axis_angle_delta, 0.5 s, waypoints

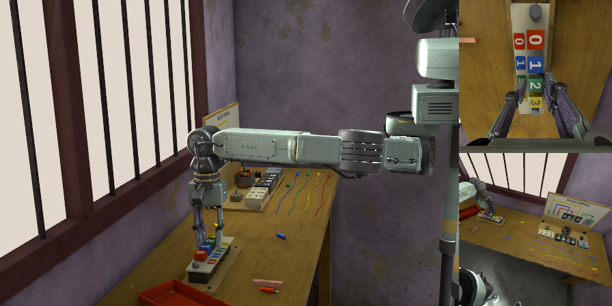R 707 284 75, 0 0 -100, 100 1 0, 33. Base. Camera 307 1441 556, 28 -94 -21, -96 -27 -4

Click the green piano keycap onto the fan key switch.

position: 0.0 -0.3 2.9; rotation: 0.53 -0.85 -0.01 5.0; gripper: 6.0
base: 0.0 0.0 0.0
